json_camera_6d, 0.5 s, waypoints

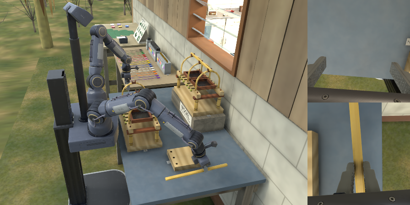R 273 353 1382, 32 77 56, 31 47 -82, 15. L -215 -137 2092, -1 87 49, 25 48 -84, 110. Base. Camera 1093, 1 -87 -50
{"right": {"position": [0.273, 0.353, 1.382], "rotation": [0.895, -0.438, 0.089, 0.313, 0.471, -0.825], "gripper": 0.015}, "left": {"position": [-0.215, -0.137, 2.092], "rotation": [0.969, -0.110, 0.222, 0.247, 0.482, -0.841], "gripper": 0.110}, "base": [0.000, 0.000, 0.000]}

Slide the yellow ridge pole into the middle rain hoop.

{"right": {"position": [0.180, 0.192, 1.438], "rotation": [0.732, -0.586, 0.348, 0.632, 0.392, -0.669], "gripper": 0.000}, "left": {"position": [-0.215, -0.137, 2.092], "rotation": [0.969, -0.110, 0.222, 0.247, 0.481, -0.841], "gripper": 0.110}, "base": [0.000, 0.000, 0.000]}
